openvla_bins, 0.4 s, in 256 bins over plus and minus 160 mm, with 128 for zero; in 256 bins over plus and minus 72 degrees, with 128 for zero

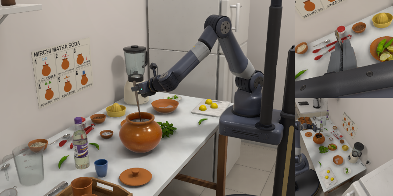R -60 -44 1677, -68 12 73, 69 -26 68, 2. Base. Camera 817, -3 -94 -33

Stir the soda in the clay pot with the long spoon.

150 126 135 132 128 133 1 128 128 128
